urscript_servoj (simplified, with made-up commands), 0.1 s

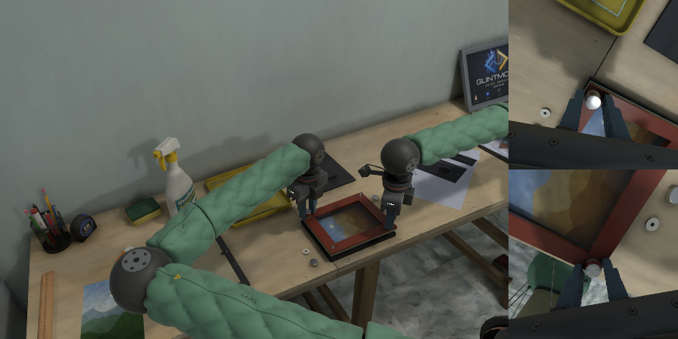R joints 88 37 -85 129 90 -94 -127, 551 -38 54, -1 -1 -100, 64 -77 0, 28. L joints 93 44 -91 115 91 -90 84, 693 133 53, 0 0 -100, 23 -97 0, 27. Torso joints 452. Camera -35 563 844, 75 -29 -60, -42 -90 -9
right: servoj([1.5295, 0.6409, -1.4900, 2.2532, 1.5770, -1.6419, -2.2244])
right: rq_move(190)
left: servoj([1.6154, 0.7690, -1.5924, 2.0072, 1.5906, -1.5640, 1.4726])
left: rq_move(192)
set_torso([0.452])

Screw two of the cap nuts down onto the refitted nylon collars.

right: servoj([1.5365, 0.6439, -1.4902, 2.2557, 1.5795, -1.6332, -2.6293])
right: rq_move(255)
left: servoj([1.6225, 0.7680, -1.5947, 2.0060, 1.5975, -1.5655, 1.8763])
left: rq_move(255)
set_torso([0.449])
